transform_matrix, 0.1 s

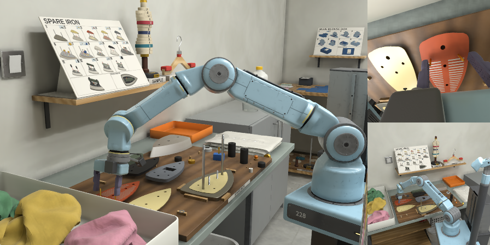R 534 -470 59, 20 7 -98, 26 -97 -1, 70. Base. Camera 1174 429 513, -70 -68 -22, -69 72 0
matrix: 0.947 0.255 0.197 0.534 0.247 -0.967 0.067 -0.470 0.208 -0.015 -0.978 0.059; gripper: 0.070
base: 0.000 0.000 0.000

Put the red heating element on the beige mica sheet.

matrix: 0.947 0.255 0.197 0.534 0.247 -0.967 0.067 -0.470 0.208 -0.014 -0.978 0.055; gripper: 0.030
